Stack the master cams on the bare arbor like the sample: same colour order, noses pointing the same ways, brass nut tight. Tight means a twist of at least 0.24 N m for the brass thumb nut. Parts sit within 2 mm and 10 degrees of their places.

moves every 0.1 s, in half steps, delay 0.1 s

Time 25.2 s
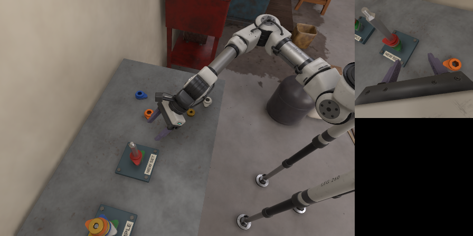C557 R486669341437574476465500594071e586613420

R536504535500540496500
R536504535500540496500
R537504533500540496500
R537502533500540496500e502490499
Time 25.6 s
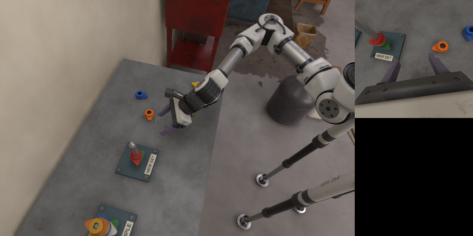C557 R493670348435576495492500600074e589614421

R537502533501540497500
R538504534499542498500
R538504534499542498500
R538504534500540500500
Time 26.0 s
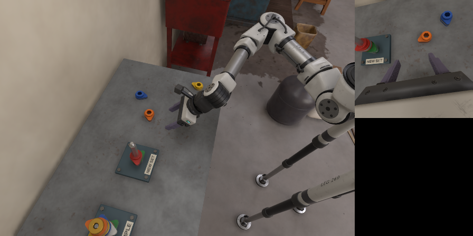C557 R500670354437577511517500599074e589613421

R539502532502540499500
R539504534502540499500
R539504532503540501500
R539504534501540502500
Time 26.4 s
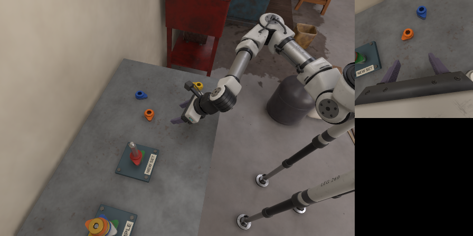C557 R508671362443577530547500588074e589614421

R541504531501540502500
R541506533503540501500
R541508531504540500500e485482491
R539508532503540503500e483456485
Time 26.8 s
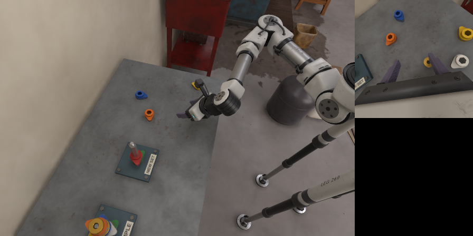C557 R515671368451576543567500574074e588615421

R539506532503540503500e484432483
R541508531503540503500e483434479
R541508531505540502500e482442477
R542510529504540500500e484458481
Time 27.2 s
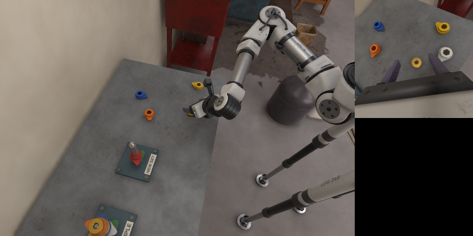C557 R525673375466573559587501550074e584602417

R542510529504540500500e483464479
R542510529504540500500e488480487
R542510529507540501500e487498490
R542512529506540500500e489490489
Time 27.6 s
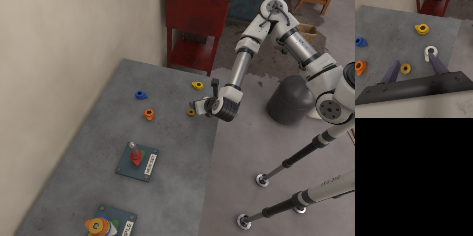C557 R533675381483571569597500524074e582598414

R539512527506538500500e488484487
R532508521506532500500
R528508515504524500500
R515504509502514499500
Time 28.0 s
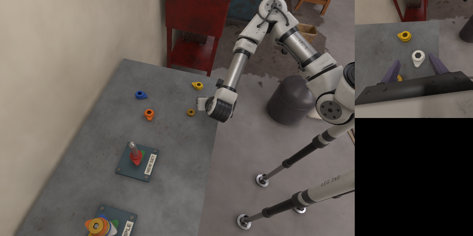C557 R540677386499568573600500502074e581596413

R506502504
hold
R500500500500500500500
hold
R500508506500500500493
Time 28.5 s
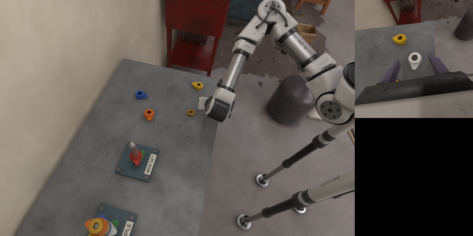C557 R541678387504567574600500495074e581597413

R502524516
R501534523500500500488
R501536523
R500530517500500500495
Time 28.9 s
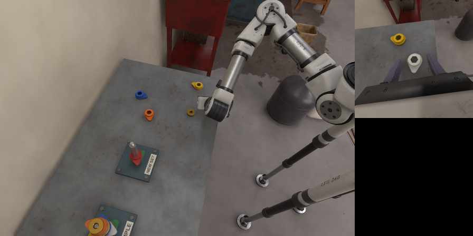C557 R542683391504567574600500495062e582599415

R501524513
R501516508
hold
R500502500
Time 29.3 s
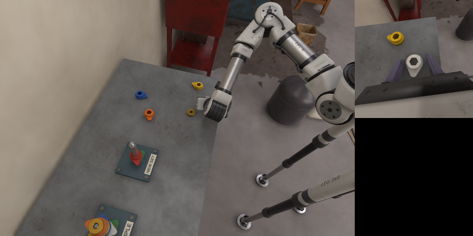C557 R542687393504567574600500495060e582601415

hold
R500500500500498500460
R500500500500498500460
R500500500500500500460
R500500500500500500460
